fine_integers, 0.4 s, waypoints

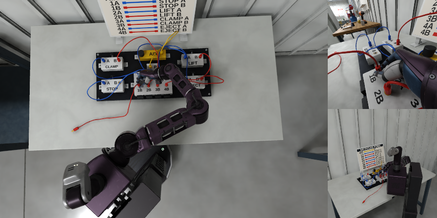R 256 -388 914, -2 75 -66, 100 1 -1, 2, tips 20 29 104, 14 48 104, 6 38 52, -9 36 47, -18 35 43. Base. Camera -16 -287 2113, 8 -7 -99, -74 -67 -1
25634,-38798,91398,-17062,-17248,-7616,203,1988,2869,10443,1351,4824,10446,568,3840,5199,-892,3605,4688,-1820,3547,4277,0,0,0

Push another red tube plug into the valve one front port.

25118,-38695,91043,-17073,-16880,-7710,43,1713,5173,9441,1750,2826,9547,564,3801,5251,-892,3605,4788,-1813,3515,4303,-14,-11,-5
